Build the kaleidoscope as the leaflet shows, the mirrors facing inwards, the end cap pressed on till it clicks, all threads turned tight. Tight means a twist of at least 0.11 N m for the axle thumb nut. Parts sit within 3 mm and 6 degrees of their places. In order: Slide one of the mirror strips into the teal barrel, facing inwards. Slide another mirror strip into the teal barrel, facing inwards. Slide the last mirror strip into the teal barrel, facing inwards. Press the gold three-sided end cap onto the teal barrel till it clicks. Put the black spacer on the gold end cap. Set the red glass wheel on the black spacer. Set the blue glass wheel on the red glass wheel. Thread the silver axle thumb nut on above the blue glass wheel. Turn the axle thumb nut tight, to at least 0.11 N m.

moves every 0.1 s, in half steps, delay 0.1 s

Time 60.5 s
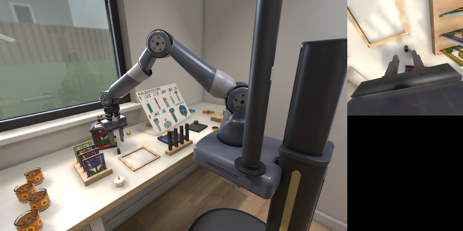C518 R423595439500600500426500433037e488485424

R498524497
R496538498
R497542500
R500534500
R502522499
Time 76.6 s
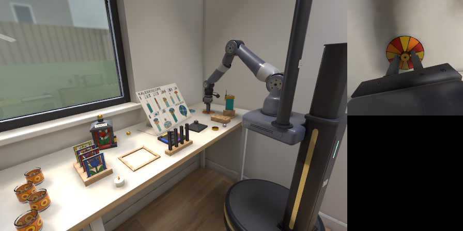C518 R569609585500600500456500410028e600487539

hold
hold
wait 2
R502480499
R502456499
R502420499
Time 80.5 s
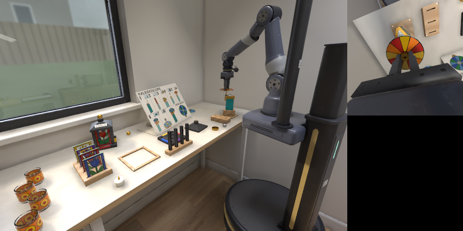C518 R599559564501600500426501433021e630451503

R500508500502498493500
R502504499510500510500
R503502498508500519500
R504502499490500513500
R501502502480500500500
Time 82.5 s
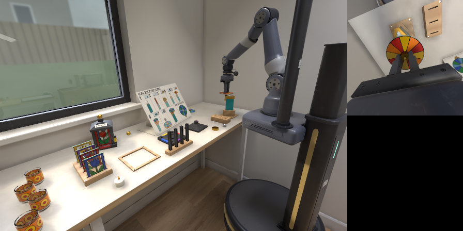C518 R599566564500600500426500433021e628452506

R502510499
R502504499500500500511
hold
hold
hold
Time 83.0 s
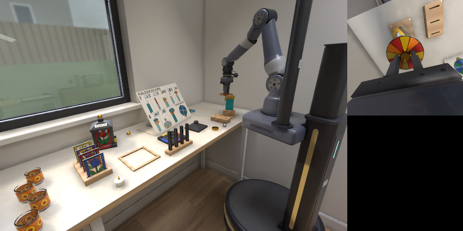C518 R599568564500600500426500433032e627453508

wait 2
R501482502
R497460502
R479440512500498500500
R453440524500496500503
R422478541500494500500
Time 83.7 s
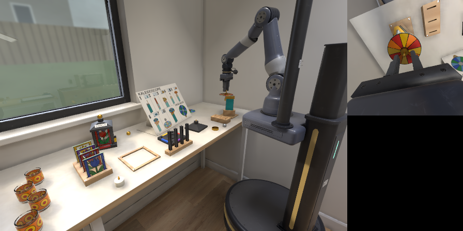C518 R597560565500600500426500433032e628452505

R401524549500492500500
R392552554500492500500
R397560553501494502504
R398564552501494502500
R397564553501492502500
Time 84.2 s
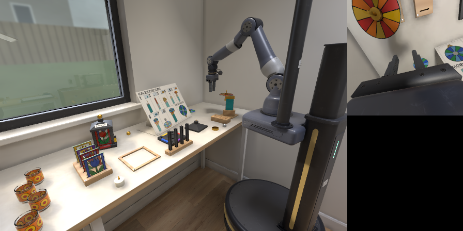C518 R572565578501600500430500428039e613463519

R398562552500492503500
R398564552500494503503
R401568552501494502500
R409572546501492502500
R427576537501494502500
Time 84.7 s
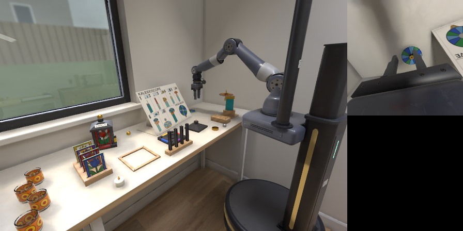C518 R544582592500600499435500424042e593488535

R448572528501496502500
R472556517
R491538507
R500516500
hold
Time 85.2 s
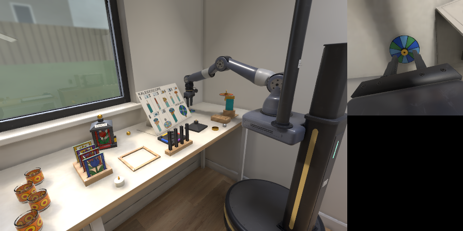C518 R531599599500600500438500422042e584511541

hold
R503498500
hold
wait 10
R502508503
R502518506
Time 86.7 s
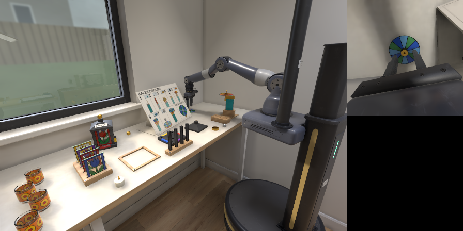C518 R531600599500600500438500422042e584511541

R502532506
R501536504
R501530502
R501518502
R502510499
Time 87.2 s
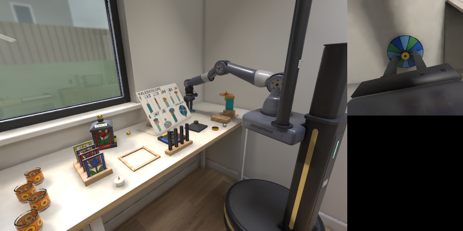C518 R531608600500600500438500422042e583517542

hold
hold
R503496500500500500460
R503498500500500500460
R503498500500500500460
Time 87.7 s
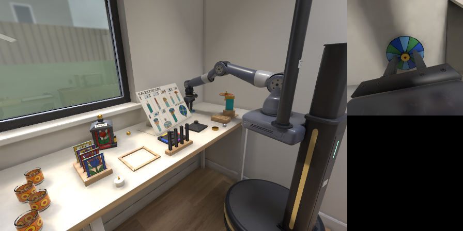C518 R531609600500600500438500422040e583518542

hold
hold
hold
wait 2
R502480499
R503460498
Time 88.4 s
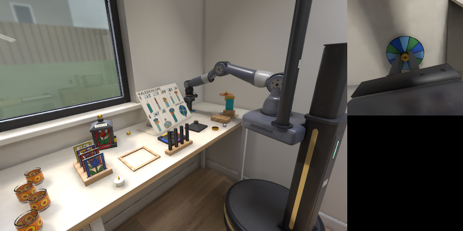C518 R531609601500600500438500422021e583519543

R512428493
R526402487500502500500
R544390478500504500500
R562398466500504500500
R579408458500504500500
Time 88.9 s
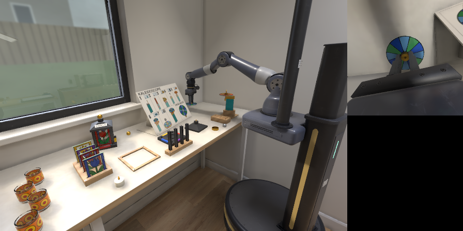C518 R536589598500600500437500423021e588500539

R588418454499506498500
R593428453499506498500
R597432449499506498500
R600434447500508500500
R597436449500508500500
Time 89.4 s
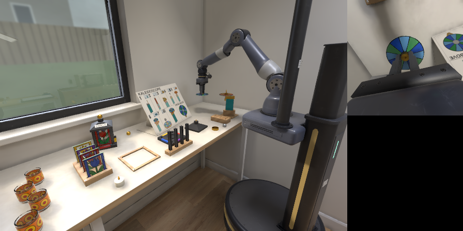C518 R559568585500600500433500426021e605471526

R597434449499506498500
R599434448499506498500
R600442447499506498500
R599456448499506498500
R585490456499506498500
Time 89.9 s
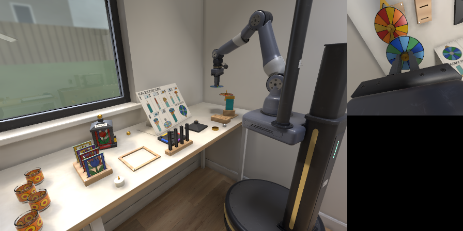C518 R585551571500600501428500430021e624454507

R562524469
R533536484499502498500
R513528494500502500500
R504516499
hold
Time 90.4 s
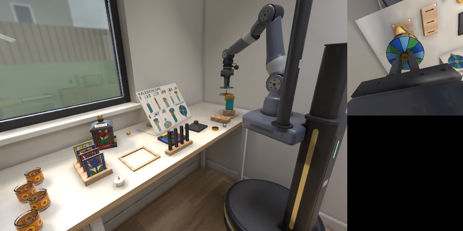C518 R599555564500600500426500433021e631450501

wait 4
R500500500
hold
hold
R500498500
hold
hold
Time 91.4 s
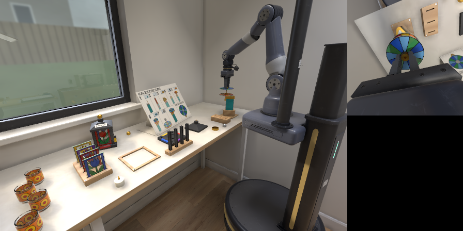C518 R599556564500600500426500433021e631451502

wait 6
R502502499
R502506499
R502508499
R503510500
R503510500
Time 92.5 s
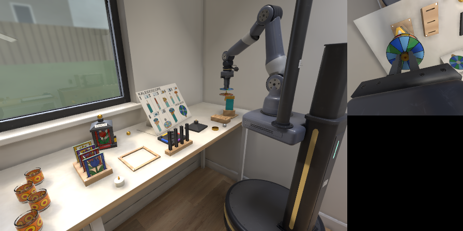C518 R599558564500600500426500433021e630451502

R502510499501500494500
R500508500499500488500
R500508500502500493500
R502506499510500510500
R503502498508500519500
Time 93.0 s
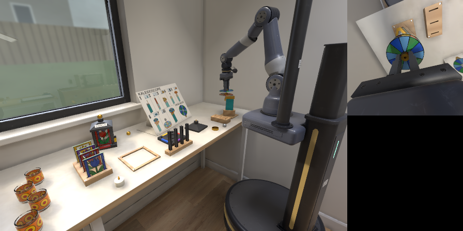C518 R599561564504600501426504433021e628452504

R504500499490500513500
R501502502480498500500
R500504500493500485500
R502502499509500483500
R502500499518500501500
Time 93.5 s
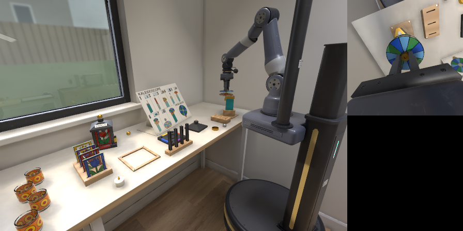C518 R599562564503600498426501433021e629452506

R502500499514500514500
R502504499499500508500
R500506500489500499500
hold
R502500499
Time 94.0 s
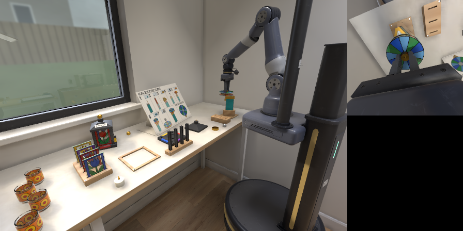C518 R599563564500600500426500433021e629452504

R502498499500500500500
hold
R503500500
R503506500
R502508499
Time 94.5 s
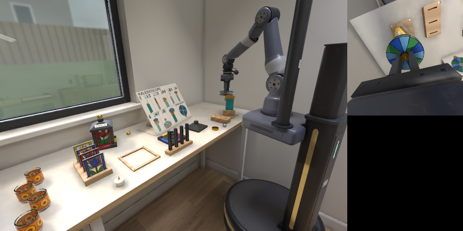C518 R599563564500600500426500433021e629452505

R500506500
R502502499500500500511
R502500499
hold
hold
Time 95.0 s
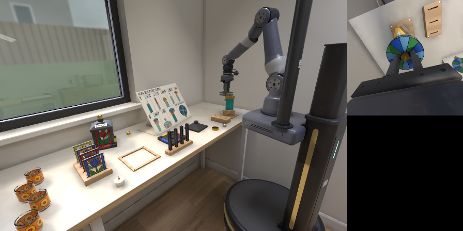C518 R599564564500600500426500433032e629452506

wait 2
R502484499
R501464494500496500500
R493448475500482500500
R485446451500464500503
R475472420500442500500
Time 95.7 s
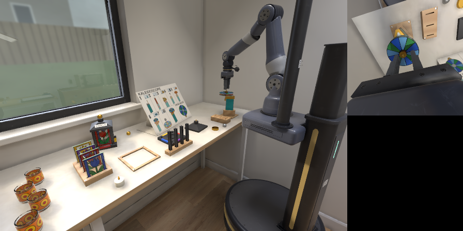C518 R598556560500600500433500426032e631450501

R468502395500422500504
R465524388500416500500
R465536388500416500500
R465542388498416501500
R466546392498418501505
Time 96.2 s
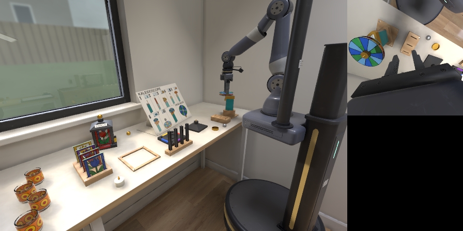C518 R588560532500600501499501400038e634447487

R468560398498424501500
R470576407498430501500
R478592426498444501500
R484604444500460500500
R491600466500476500500
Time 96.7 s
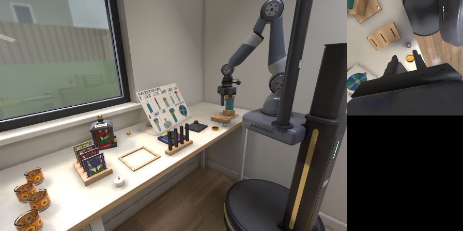C518 R580580508500600500558500419043e624449487

R495586484498488501500
R501560494498496501500
R502538499
R502516499
R503504500
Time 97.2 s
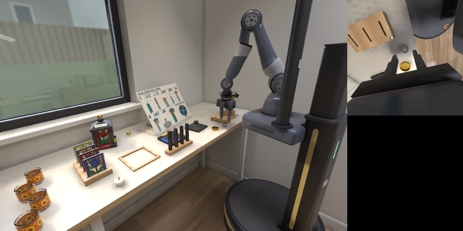C518 R579597505500600500565500424043e603458494

hold
hold
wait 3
R500512500500488500500
R498526501500478500500
R500540503500476500500
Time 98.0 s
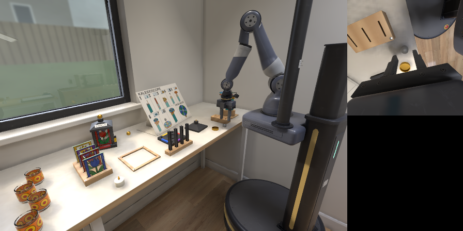C518 R579598505500600500567500426043e601459495

R501548502500480500500
R503544500500488500500
R502534499
R500516500
R501504502
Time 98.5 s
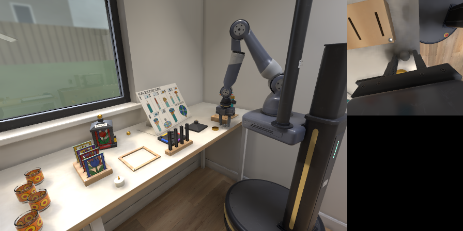C518 R579609505500600500577500437043e590467500

hold
R503498500500500500474
hold
hold
hold
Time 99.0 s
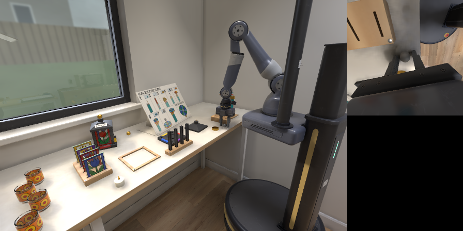C518 R579610505500600500577500437033e589468500

hold
hold
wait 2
R500482500
R501460502
R505426506500498500500
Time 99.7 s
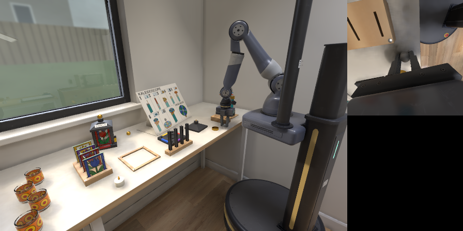C518 R579609505500600500577500437025e591467499

R507400512500494500500
R512384529500488500500
R516386546500482500500
R522396567500472500500
R527406583500464500500
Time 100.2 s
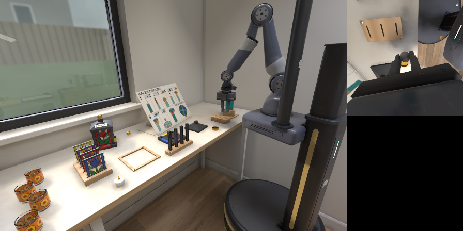C518 R581583511500600500582500443025e618451491

R533422597500460500500
R536432604502456499500
R537438608502454499500
R536440611502452499500
R538446613502452499500
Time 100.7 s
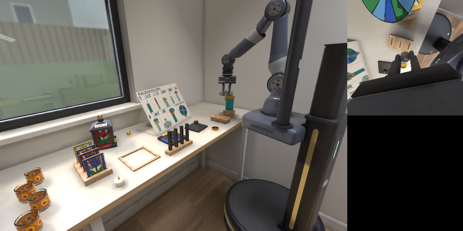C518 R589561536499600500598501478025e633448489

R536456607502454499500
R533478594502460499500
R525504574502468499500
R515522544502480499500
R506524518
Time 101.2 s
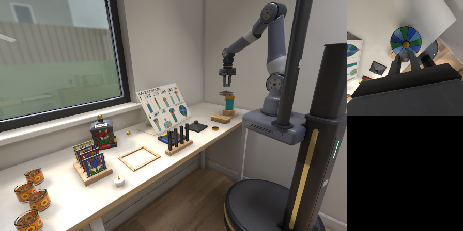C518 R598553561500600500599500517025e632450499

R502516503500498500500
hold
hold
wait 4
R502502499
R502506499
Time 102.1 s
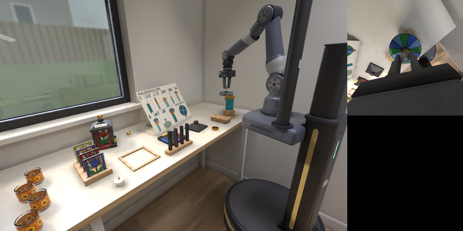C518 R599557564500600500598500520025e631451502

R503510500
R503510500
R502510499
R502508499
R502506499
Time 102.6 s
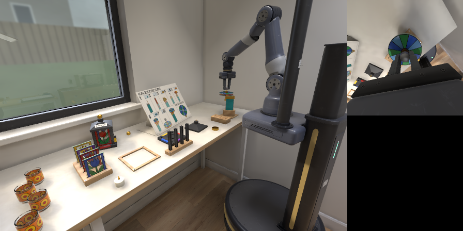C518 R599559564500600500598500520025e630451503

R502506499
R500506500
R502498499
hold
hold
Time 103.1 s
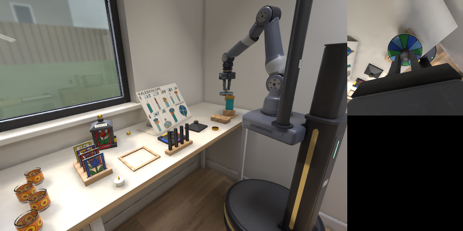C518 R599560564500600500598500520025e630451504

hold
hold
hold
R500500500
R500500500500508500500
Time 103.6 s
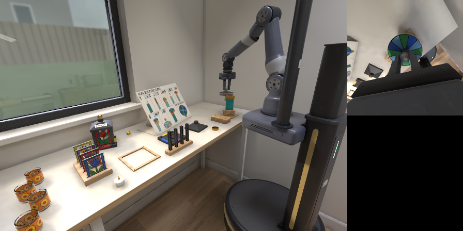C518 R599560564500600500598500520025e630451504

R500500500500548500500
R500500500501592502500
R501500502501612502500
R501500502500620500500
R501500502500618500500
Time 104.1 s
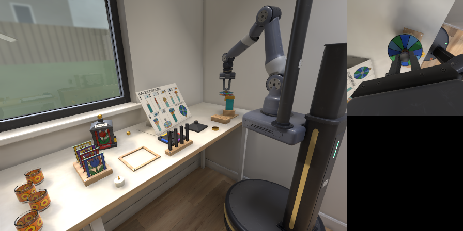C518 R599560564500600500593500464025e630451504

R501500502501618502500
R501500502501618502500
R501500502501618502500
R501500502500618500500
R501500502500618500500
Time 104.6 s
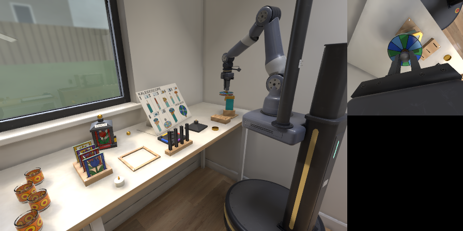C518 R599560564500600500509500400025e630451504

R501500502501616502500
R503500500501616502500
R503500500500620500500
R503500500500620500500
R503500500500618500500
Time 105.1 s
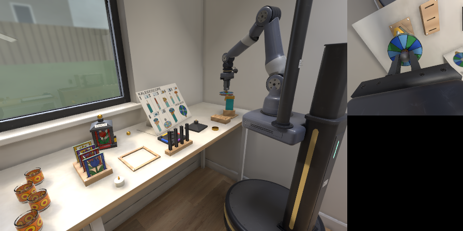C518 R599560564500600500415500448025e630452504

R502500499500618500500
R502500499500618500500
R502500499500616500500
R502500499501618502500
R502500499501618502500
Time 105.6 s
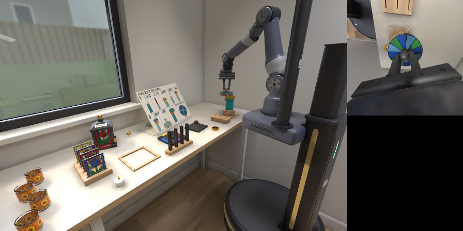C518 R599560564500600500415500553025e630451504

R502500499501616502500
R502500499501618502500
R500500500501620502500
R500500500500618500500
R500500500500616500500
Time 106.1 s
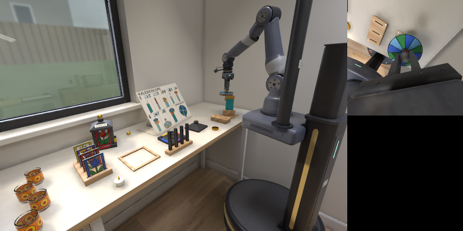C518 R599560564500600500510500600025e630451504

R502500499501610502500
R502500499501568502500
R500500500500524500500
hold
hold
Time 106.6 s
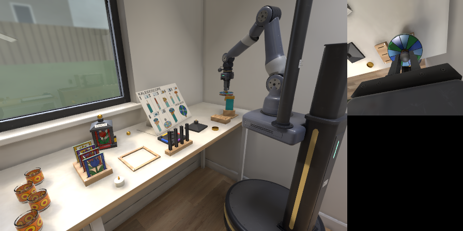C518 R599560564500600500574500567025e630451504

hold
R503500500501500502510
R503500500501500502504
R502500499500500500500
hold
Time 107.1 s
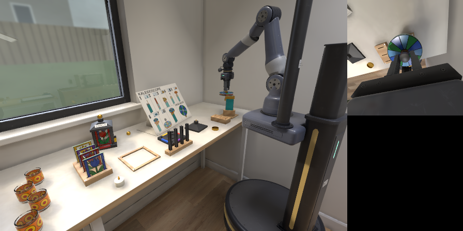C518 R599561564500600500575500567029e630451504

R500500500500492500500
R502500499500452500500
R502500499500408500500
R502498499500388500500
R501498502500384500500
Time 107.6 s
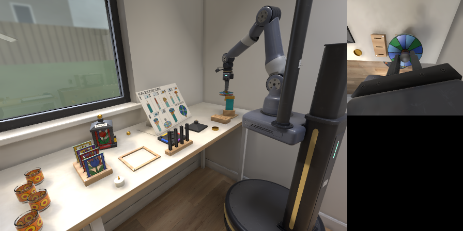C518 R599561564500600500537500593029e630451504

R501500502500382500500
R502500499500384500500
R502500499500382500500
R502498499500382500500
R502498499500384500500
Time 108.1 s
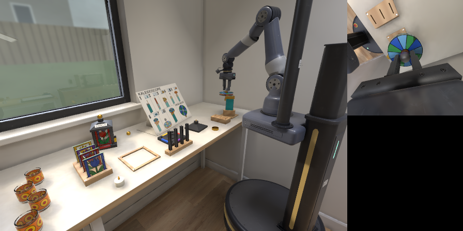C518 R599561564500600500434500575029e630451504

R502498499500384500500
R500500500500382500500
R500500500500382500500
R503500500500384500500
R503500500500384500500
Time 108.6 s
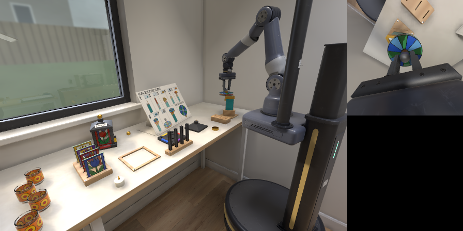C518 R599561564500600500401500487029e630451504

R502500499500384500500
R500498500500382500500
R500498500500382500500
R502500499502384499500
R502500499502382499500
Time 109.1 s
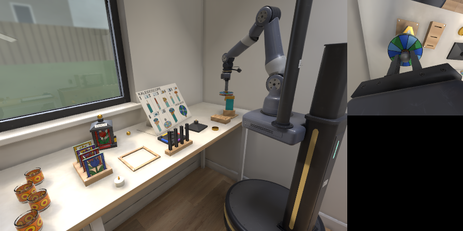C518 R599561564500600500476500403029e630452504

R502498499500382500500
R501498502500384500500
R501500502500384500500
R502500499500382500500
R502500499500382500500
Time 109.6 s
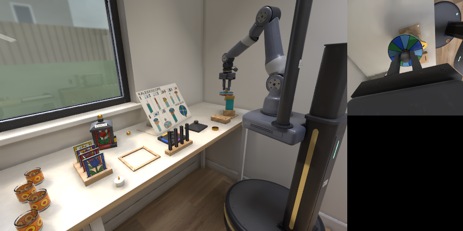C518 R599561564500600500576500435029e630452504

R502498499500382500500
R502500499500390500500
R502500499500424500500
R502500499500466500488
R500498500500488500500
